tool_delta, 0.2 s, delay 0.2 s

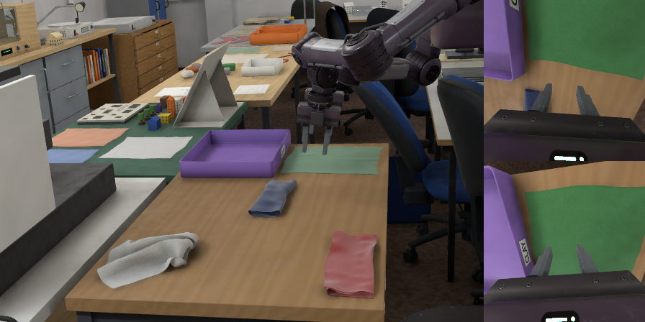R 198 537 2036, -14 99 3, 97 14 -18, 44. L 162 537 1848, -14 99 3, 97 14 -18, 44. Base. Camera 618, -2 29 96, 100 7 0

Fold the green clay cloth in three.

R500500500 L500500500500500500500 B501482500
